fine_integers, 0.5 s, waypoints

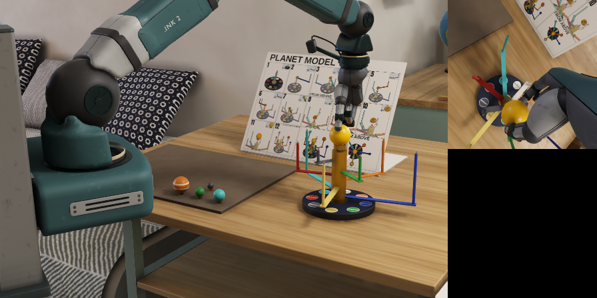R 634 122 995, -46 -40 -79, 60 53 -61, 24, tips 15 20 124, 15 73 126, 6 45 63. Base. Camera -169 -1032 1372, 40 87 -29, 91 -42 -3
63361,12205,99452,-11298,-25045,8449,2378,1524,2009,12392,1506,7318,12554,635,4456,6297,0,0,0

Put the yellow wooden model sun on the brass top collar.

63435,11410,99506,-21527,-13906,4669,882,1587,3294,12140,1635,5886,12256,637,4464,6297,1,0,-3
